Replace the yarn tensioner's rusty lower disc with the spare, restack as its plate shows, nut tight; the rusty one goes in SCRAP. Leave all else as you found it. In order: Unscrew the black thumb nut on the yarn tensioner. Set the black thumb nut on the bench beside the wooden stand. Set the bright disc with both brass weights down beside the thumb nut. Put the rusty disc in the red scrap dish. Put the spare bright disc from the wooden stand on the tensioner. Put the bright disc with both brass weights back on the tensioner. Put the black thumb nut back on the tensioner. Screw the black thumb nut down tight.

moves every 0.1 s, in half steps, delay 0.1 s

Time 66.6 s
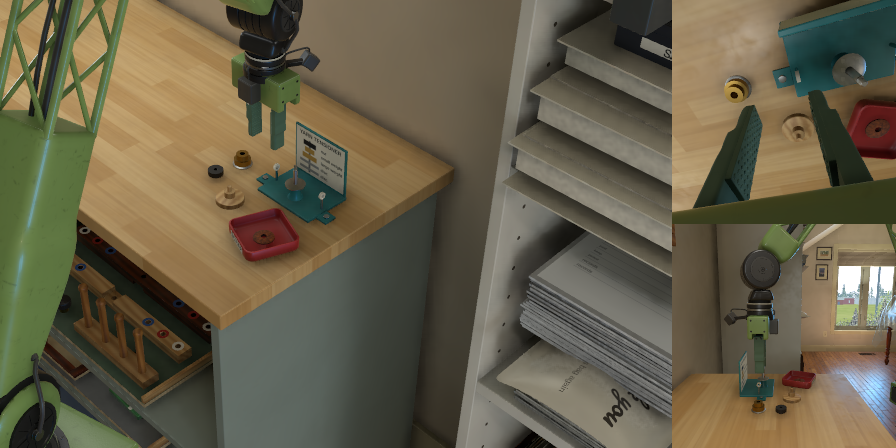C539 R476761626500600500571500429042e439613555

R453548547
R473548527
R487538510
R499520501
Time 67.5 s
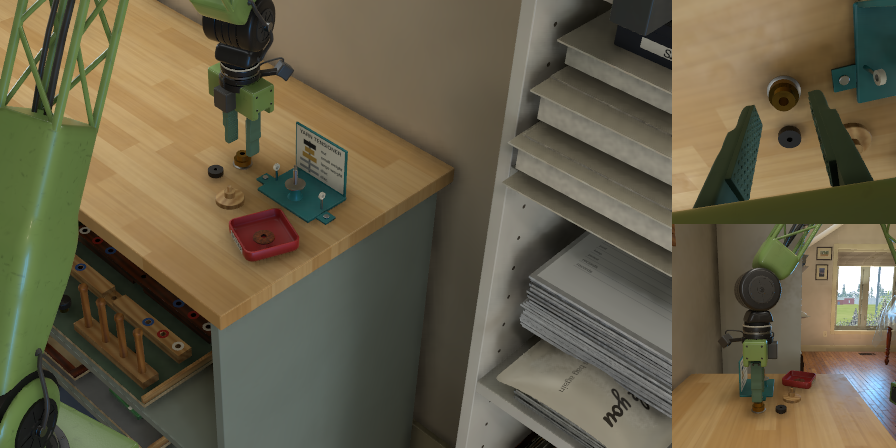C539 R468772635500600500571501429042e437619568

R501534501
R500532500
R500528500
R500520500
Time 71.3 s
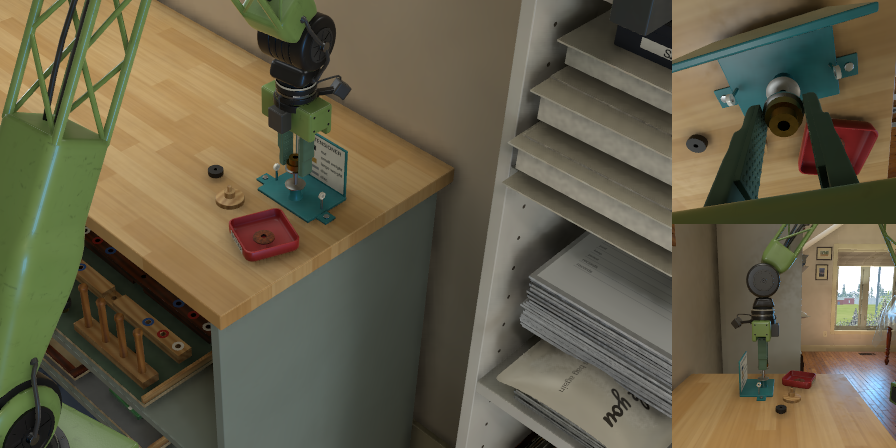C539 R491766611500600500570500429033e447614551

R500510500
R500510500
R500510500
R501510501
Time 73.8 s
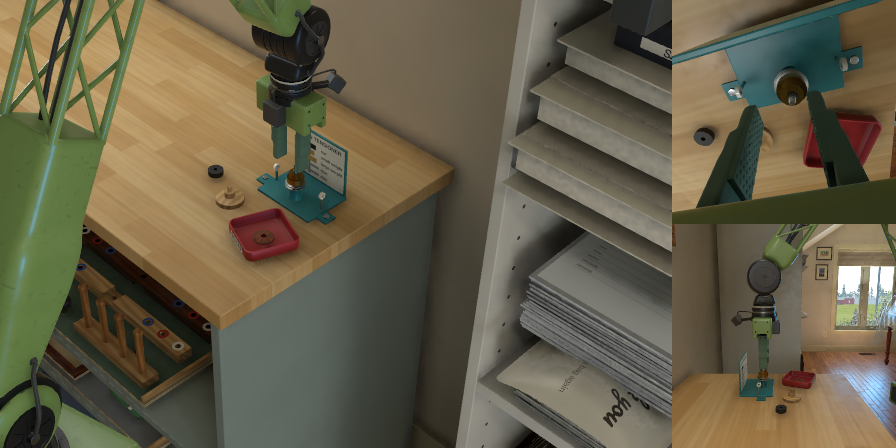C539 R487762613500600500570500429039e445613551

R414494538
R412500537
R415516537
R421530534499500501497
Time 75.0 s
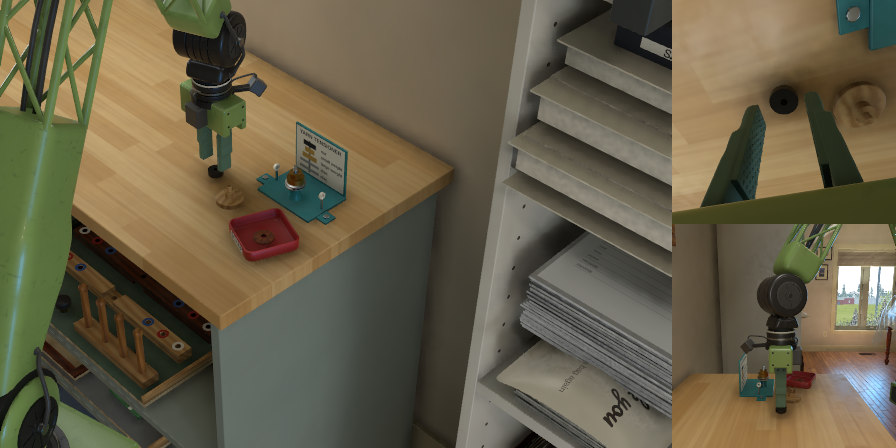C539 R457775626500600500570500429036e432617565

R500504500
R501514499
R500526500
R500530500
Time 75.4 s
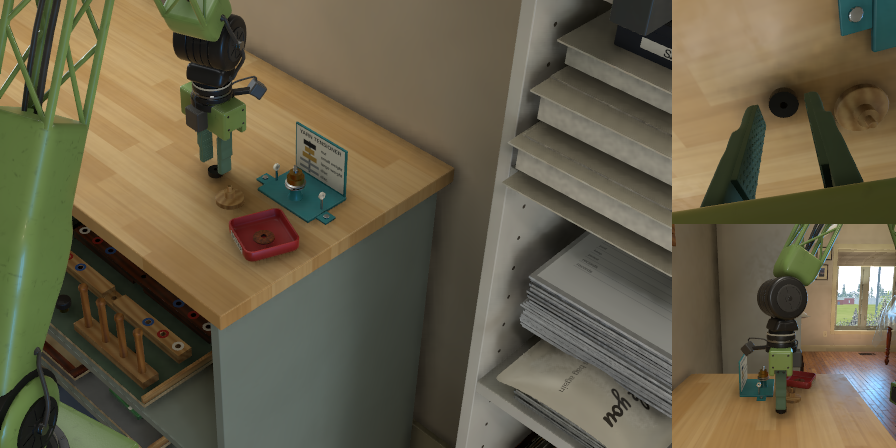C539 R457777626500600500570500429036e432617566

R500524500
R500514500
hold
hold
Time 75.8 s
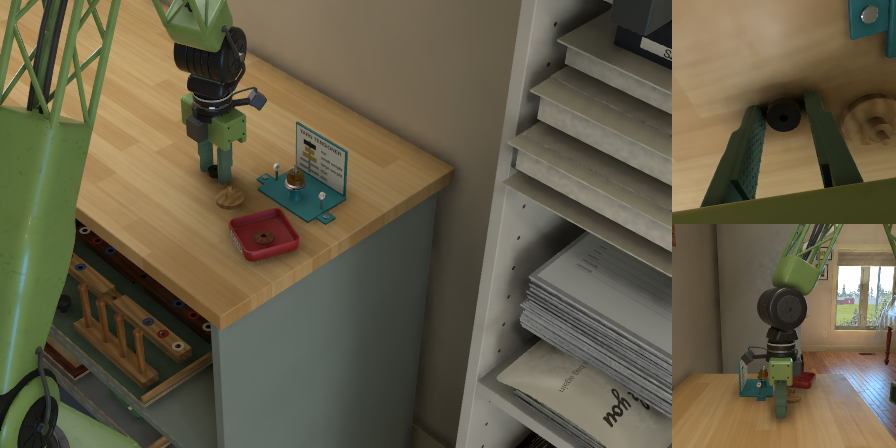C539 R457781626500600500570500429036e434620570

R500500500500498500481
hold
R500500500500500500500
hold
hold
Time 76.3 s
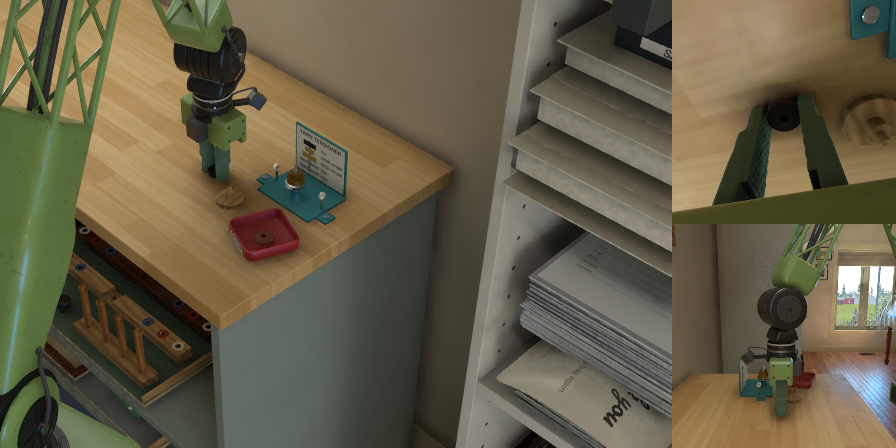C539 R457781626500600500571500429025e434620570

hold
R500482500
R503460500
R510436496
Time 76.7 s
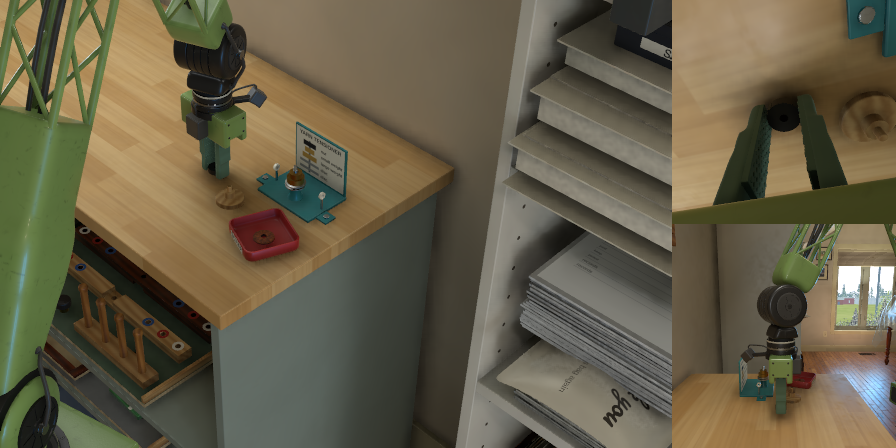C539 R457778626500600500571500429025e433619569

R521422490
R545422477
R571438471
R588466463
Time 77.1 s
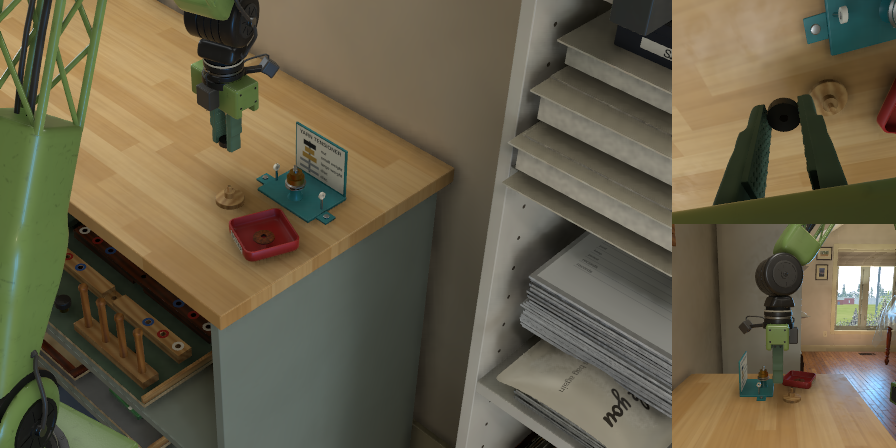C539 R464763623500600500571501429025e431612557

R595486459
R592502462
R580508464
R558514476
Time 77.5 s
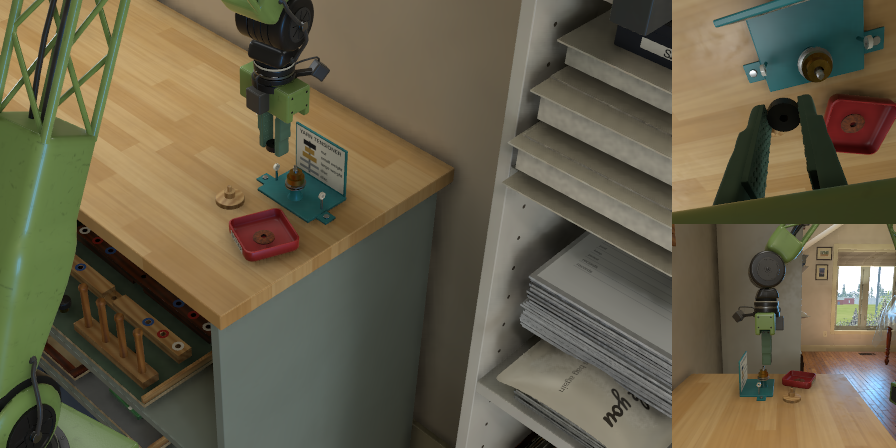C539 R484760614499600500571501429025e440611550

R535518484
R514512494
hold
R500500500
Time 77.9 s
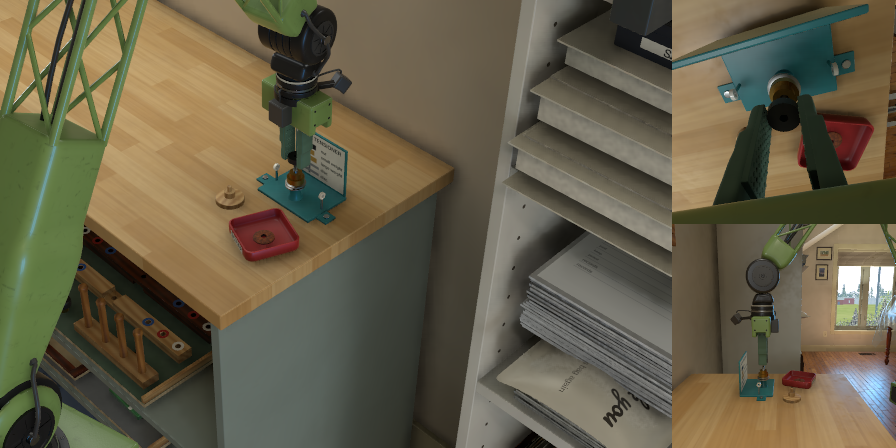C539 R491763611500600500571500429025e446613550

hold
hold
R500502500
R500506500
R499510499
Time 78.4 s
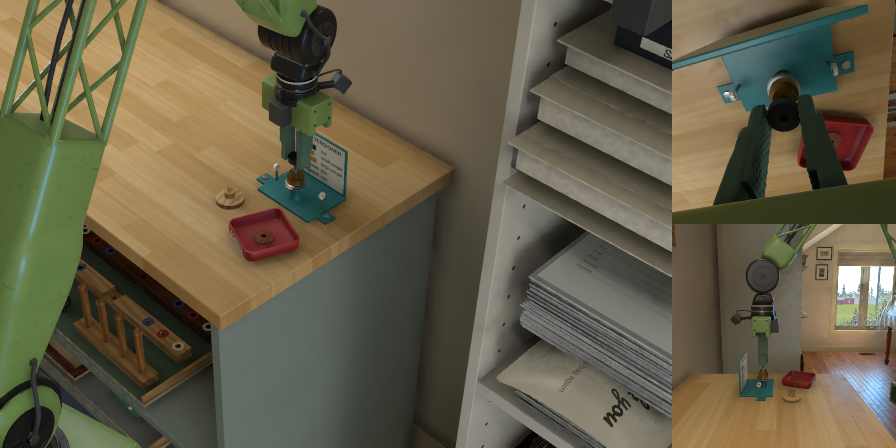C539 R491763611500600500571500429025e446613550

R499512499
R500512500
R501510501
R500506500
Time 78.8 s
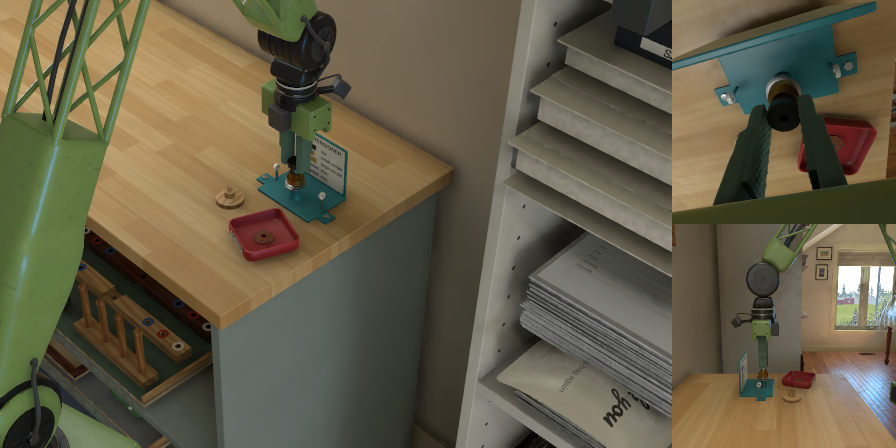C539 R491765611500600500571500429025e447614551

R500500500
hold
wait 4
R500500500500534500500
R500502500500568500500
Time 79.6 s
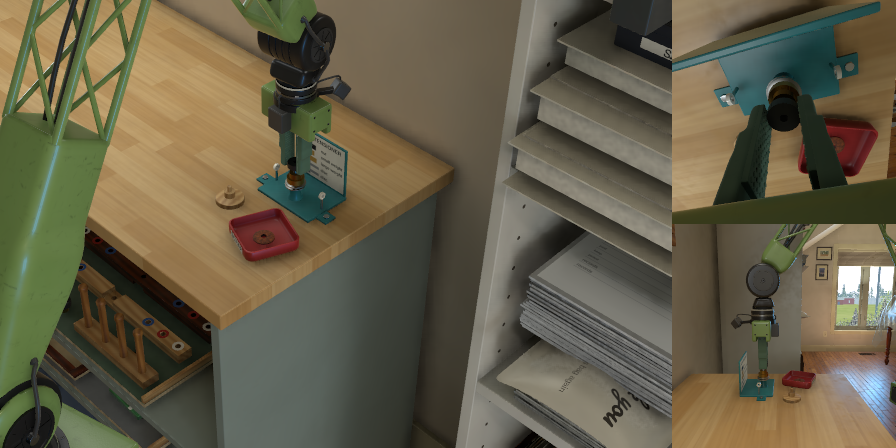C539 R491765611500600500571500429025e447614551

R500502500500580500500
R501502499500582500500
R501502499500582500500
R501502499500580500500
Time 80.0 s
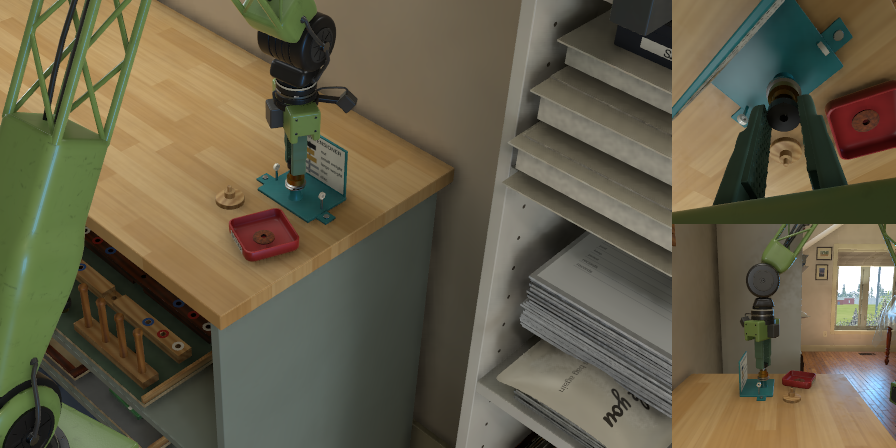C539 R491765611500600500522500402025e447614551

R500502500500580500500
R501502499500582500500
R501502499500582500500
R501502499499582499500
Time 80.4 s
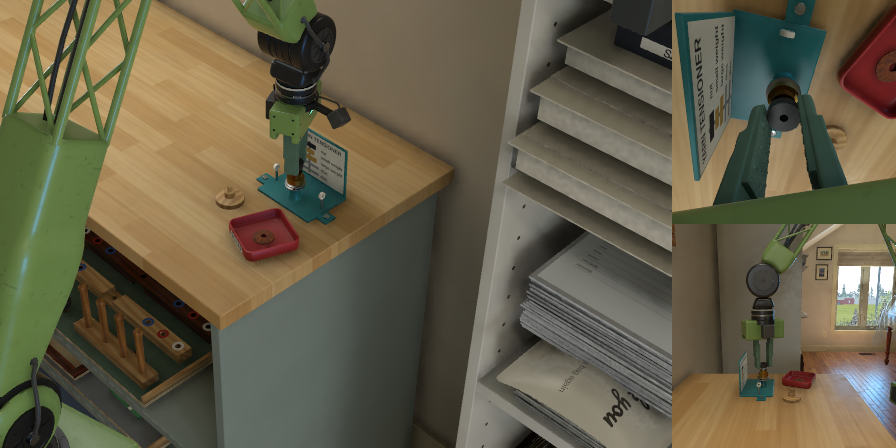C539 R491765611500600500461500408025e447614551

R501502499499580499500
R501502499500580500500
R501502499500582500500
R501502499500582500500
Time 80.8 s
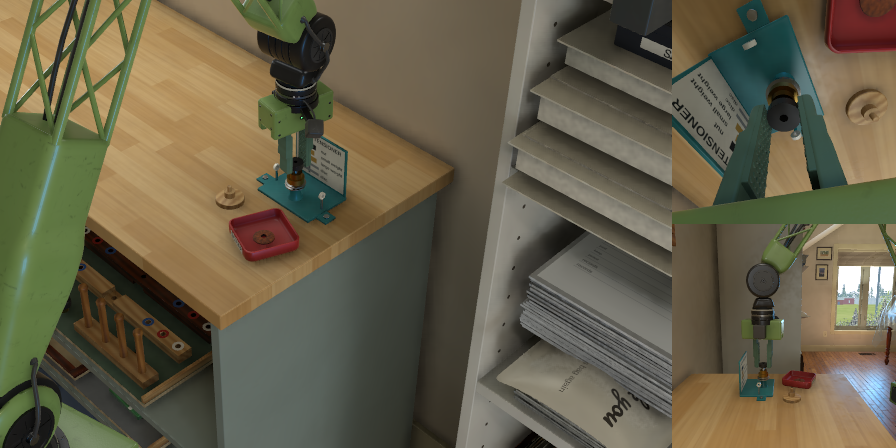C539 R491766612500600500415500447025e447614551

R501502499500580500500
R501502499500580500500
R501502499500582500500
R501502499500580500500
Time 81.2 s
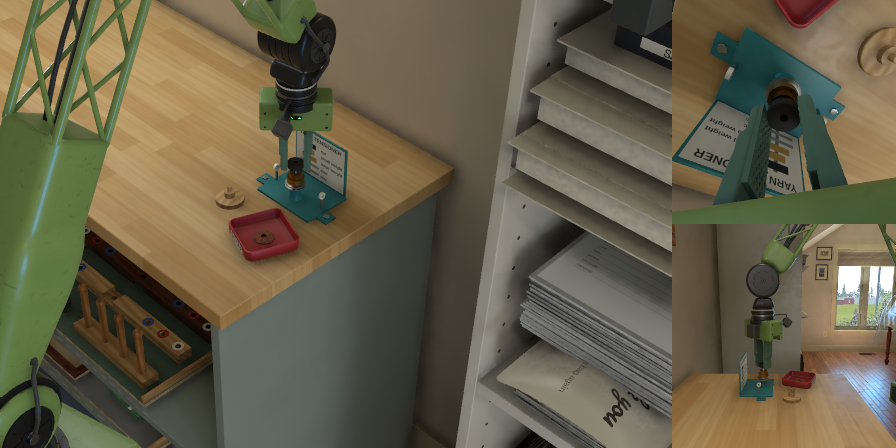C539 R491766612500600500400500506025e447614551

R501502499500554500500
hold
hold
R500500500500500500500
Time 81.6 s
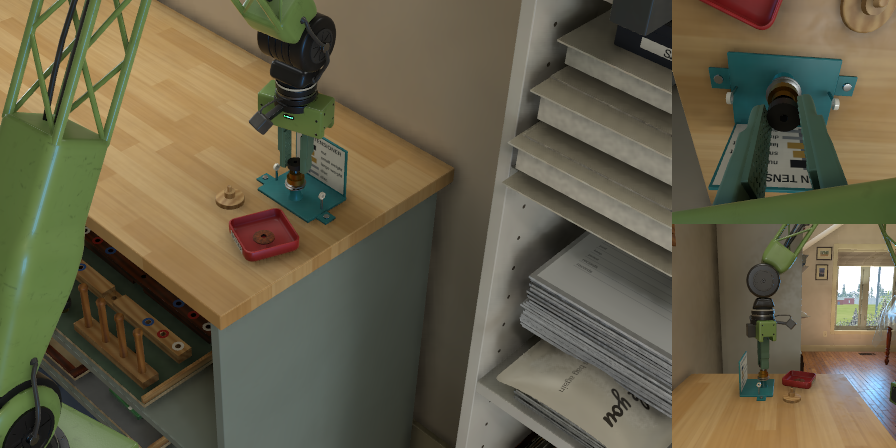C539 R491766612500600501410500544025e447614551

hold
hold
hold
R500500500500498500510
R500500500500494500508
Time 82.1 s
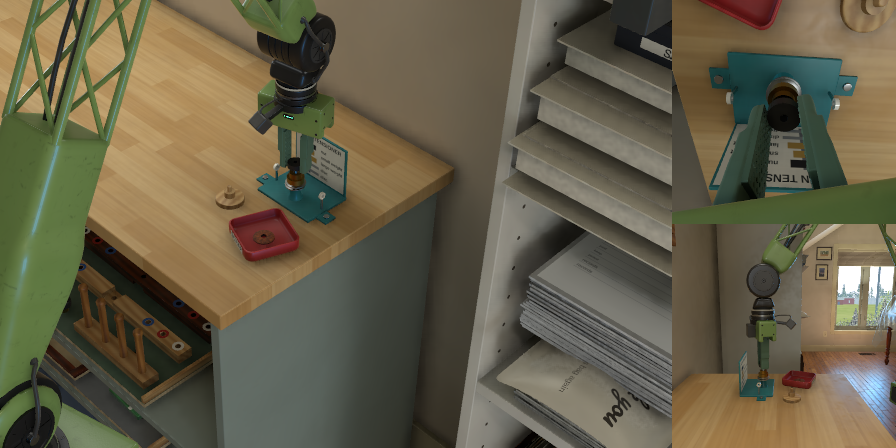C539 R491766612500600500410500544025e447614551

R500502500500486500500
R501502499500460500500
R501502499500432500500
R500502500500420500500
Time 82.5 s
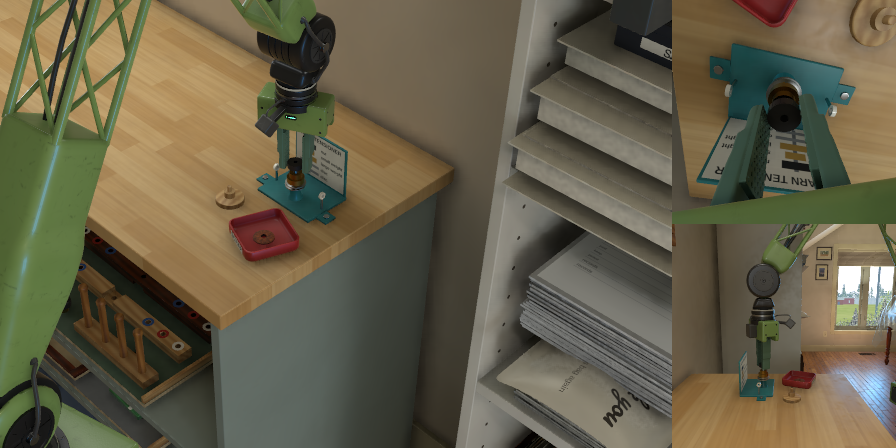C539 R491766611500600500403500523032e447614551

R499500501500418500500
R500500500500418500500
R500500500500420500500
R500500500500420500500
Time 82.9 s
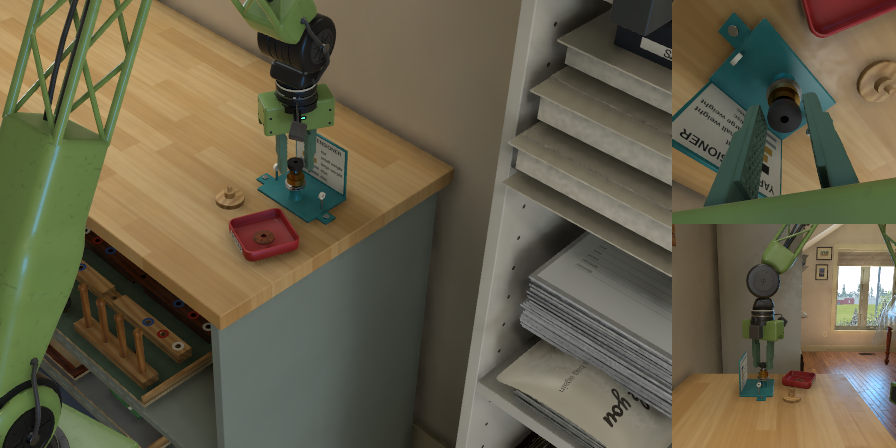C539 R491766611500600500407500462033e447614552

R500500500500418500500
R500500500500418500500
R500500500500418500500
R500500500500418500500
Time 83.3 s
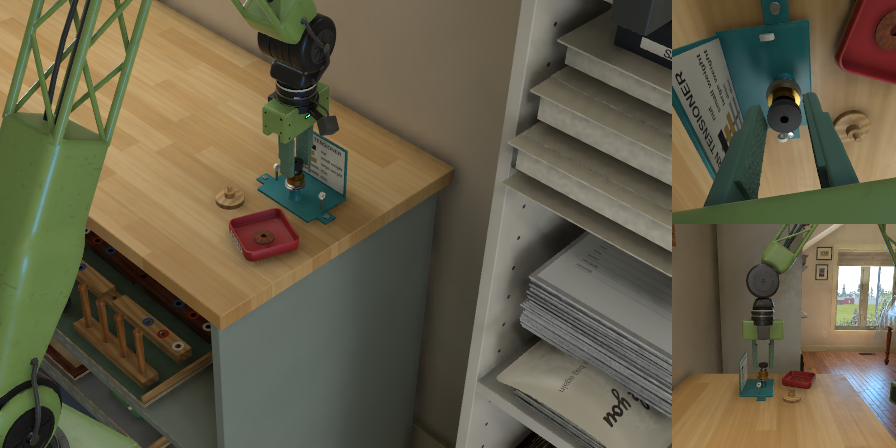C539 R491766611500600500447500415033e447614552

R500500500500418500500
R500500500500420500500
R500498500500420500500
R500498500500418500500
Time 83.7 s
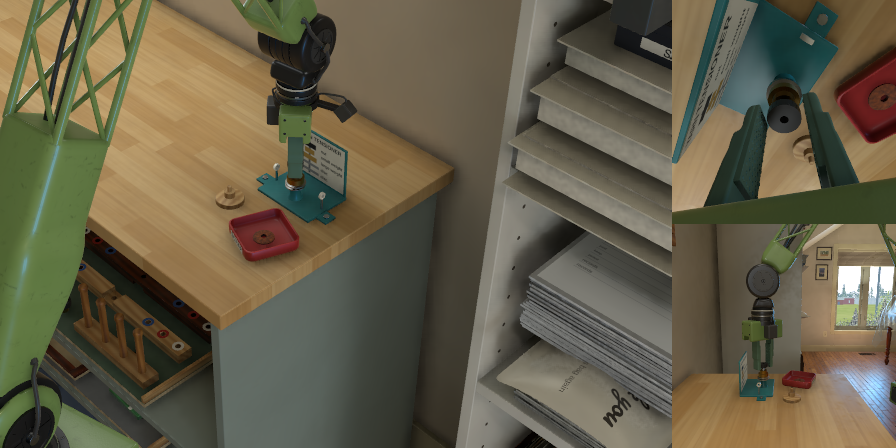C539 R491766611500600500506500400033e447614552

R500500500500418500500
R500502500500418500500
R500500500500418500500
R500500500500418500500
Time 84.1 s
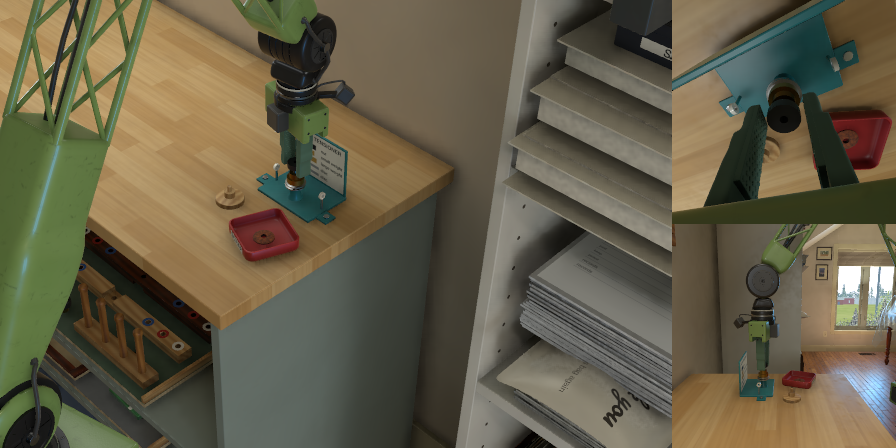C539 R491766611500600500563500423033e447614552

R500500500500420500500
R500500500500420500500
R500500500500418500500
R500500500500418500500
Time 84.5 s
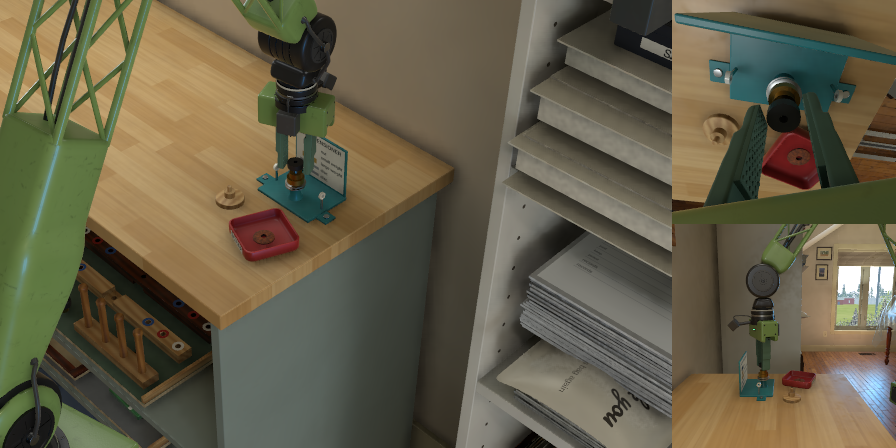C539 R491766611500600500596500474033e447614552

R500500500500418500500
R500500500500418500500
R500500500500420500500
R500500500500420500500
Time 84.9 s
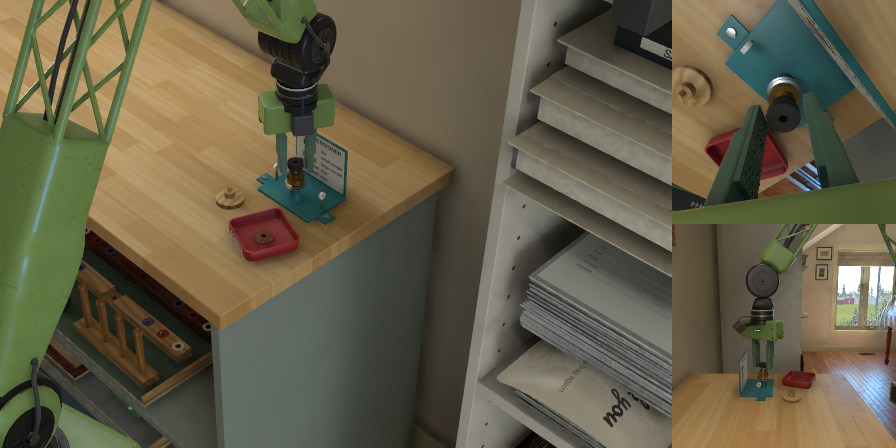C539 R491766611500600500594500535033e447614552

R500500500500418500500
R500500500500418500500
R500500500500418500500
R500500500500418500500
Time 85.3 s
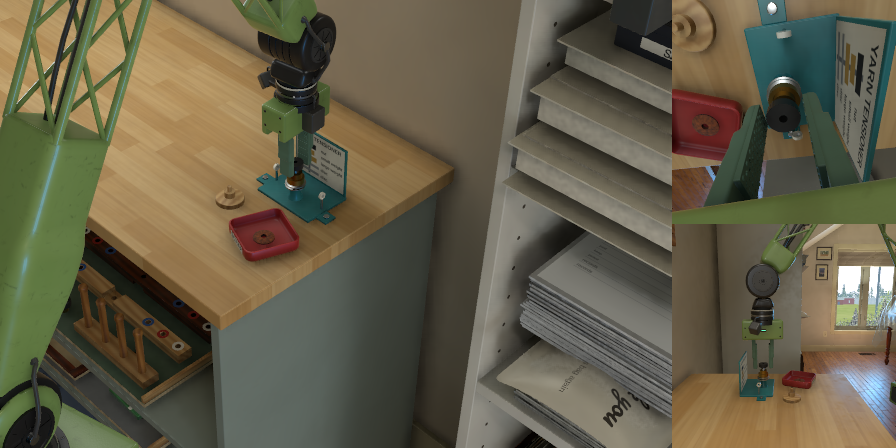C539 R491766611500600500556500583033e447614552

R500500500500418500500
R500500500501420501500
R500500500501420501500
R500500500500418500500
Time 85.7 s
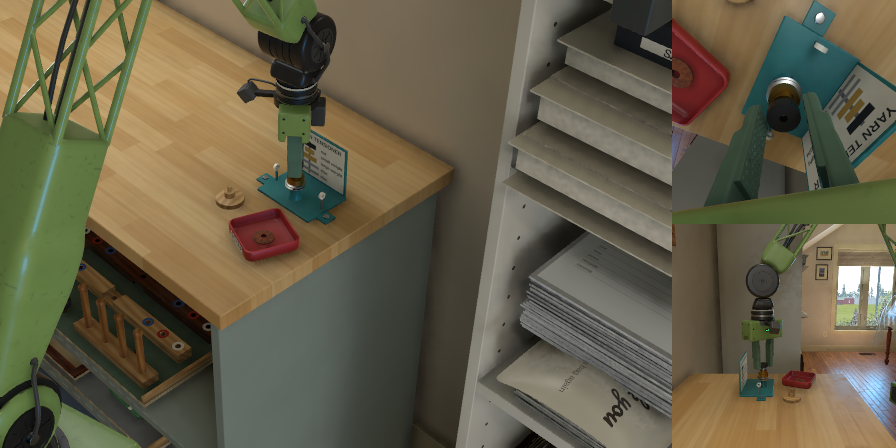C539 R491766611499600500497500600033e447614552

R500498500501418499500
R500500500501418499500
R500500497500434500484
R500500500500464500500
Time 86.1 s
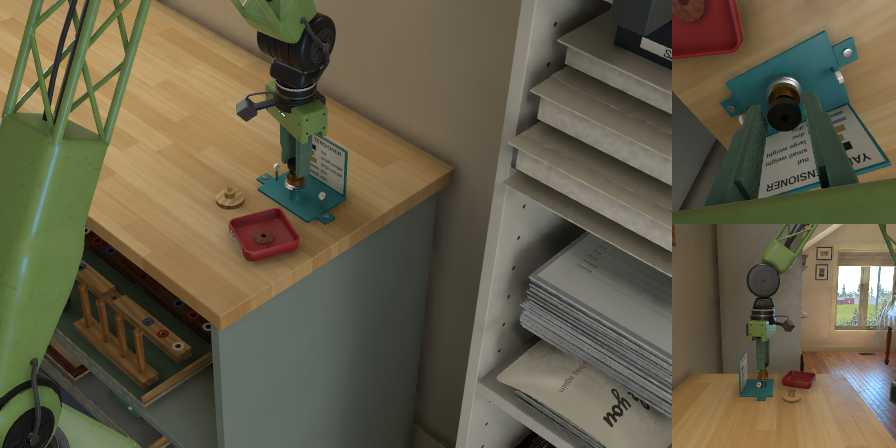C539 R491766611500600500440500580033e447614551

R500500500500504500500
R500500500500546500500
R500500500500572500500
R500500500500580500500
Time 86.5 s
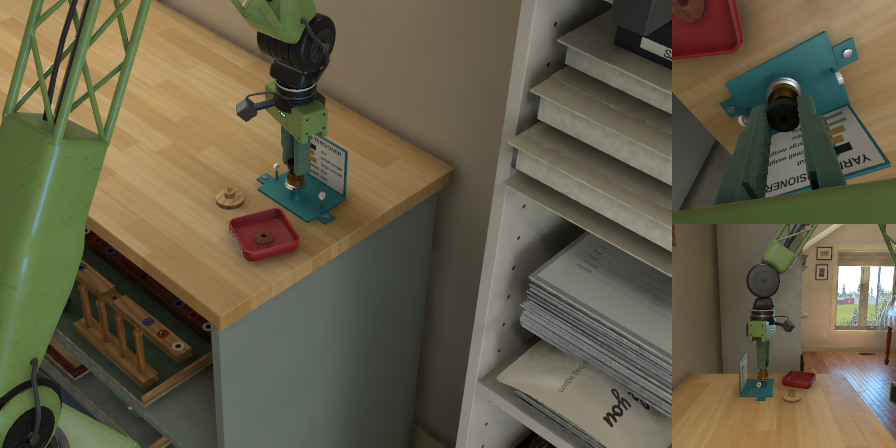C539 R491766611500600500452500588024e447614551

R500500500500580500490
R500500500500580500500
R500500500500580500500
R500500500500580500500
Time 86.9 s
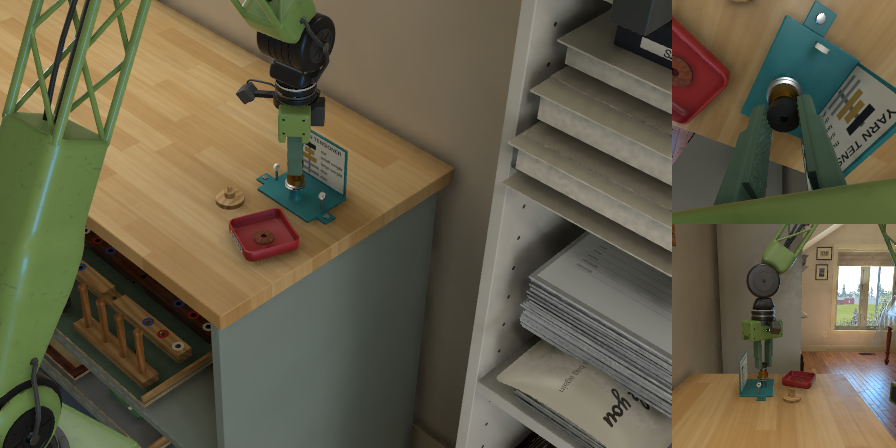C539 R491766611500600500511500599024e447614551

R500500500500580500500
R500500500500580500500
R500500500500580500500
R500500500500580500500
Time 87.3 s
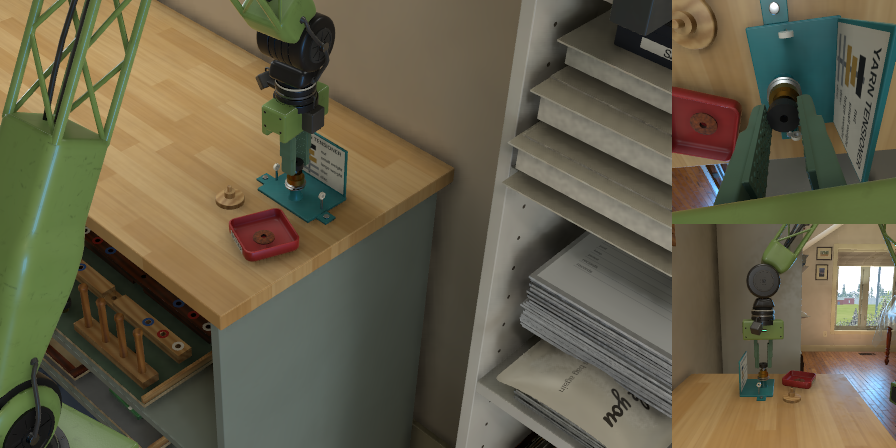C539 R491766611500600500566500575024e447614552

R500500500500578500500
R500500500500578500500
R500500500500580500500
R500500500500580500500
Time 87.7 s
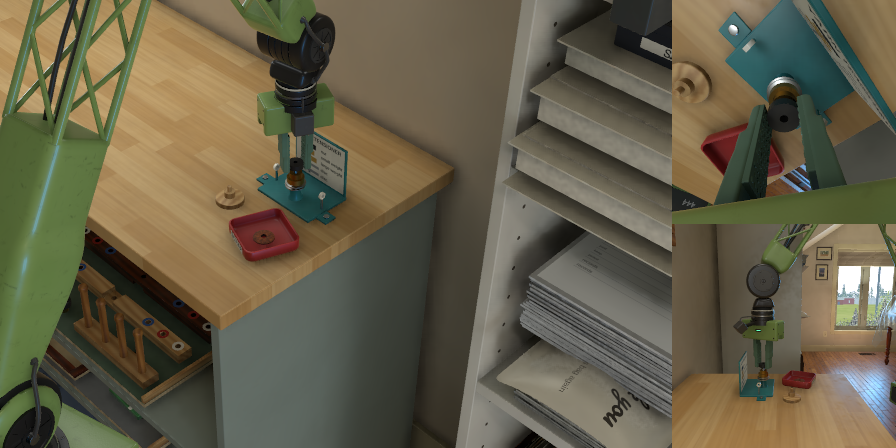C539 R491766611500600500597500525024e447614552

R500500500500580500500
R500500500500580500500
R500500500500580500500
R500500500500580500500
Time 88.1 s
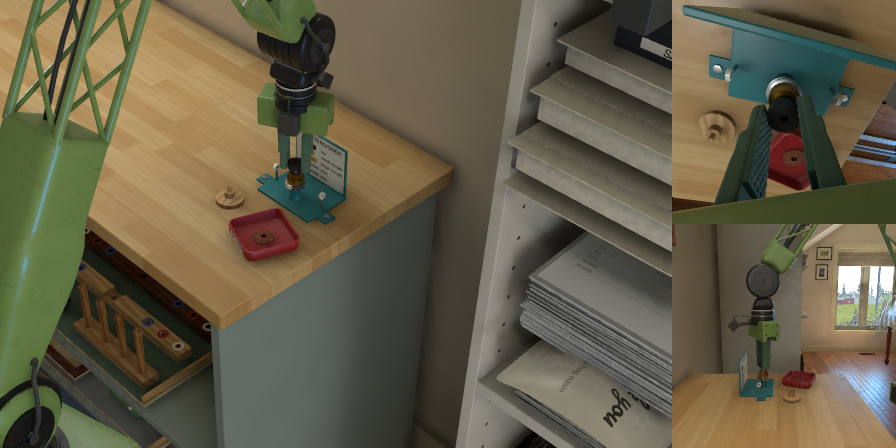C539 R491766611500600500594500465024e447614552

R500500500500580500500
R500500500500578500500
R500500500500578500500
R500500500500580500500
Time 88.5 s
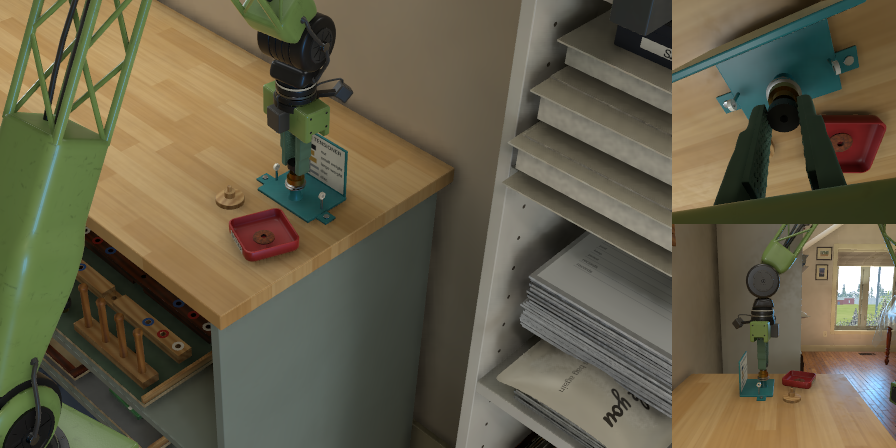C539 R491766611500600500557500418024e447614552

R500500500500580500500
R500500500500580500500
R500500500500580500500
R500500500500580500500
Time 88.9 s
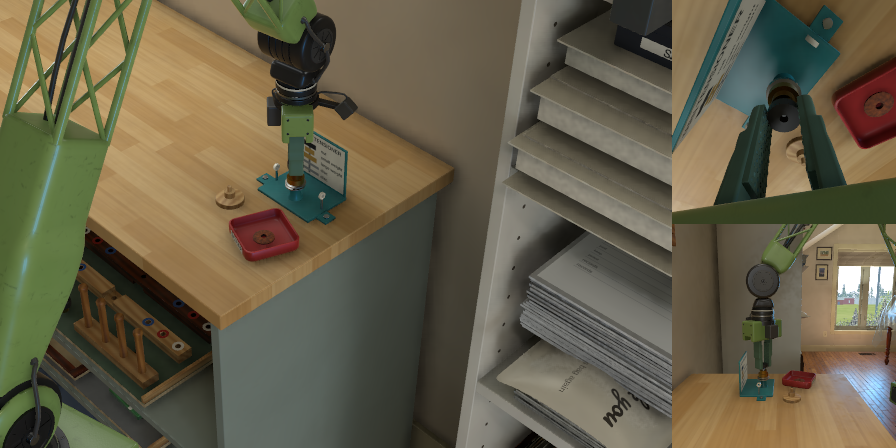C539 R491766611500600500500500400024e447614552

R500500500500580500500
R500500500500580500500
R500500500500578500500
R500500500500578500500
